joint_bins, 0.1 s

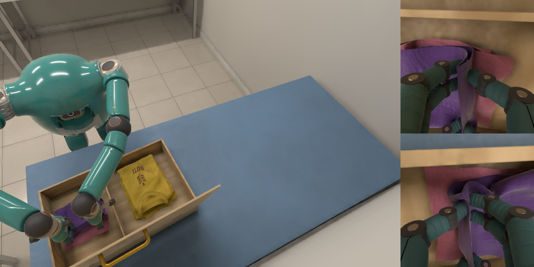R joints 119 46 -95 63 -67 84 35, 609 -145 52, -13 2 -99, -99 -6 13, 0, tips 0 -7 142, 12 8 144, -12 8 145. L joints 118 18 -82 36 104 -90 -135, 607 -35 52, -13 -6 -99, 99 2 -13, 0, tips 0 8 142, 12 -9 145, -12 -9 145. Torso joints 387. Base. Camera 997 162 1030, -49 31 -82, 47 88 5

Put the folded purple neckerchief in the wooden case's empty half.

129 128 127 129 127 127 131 0 128 127 129 128 128 129 128 128 128 128 131 127 134 126 131 131 0 128 129 129 128 127 129 128 128 128 128 128 128 128
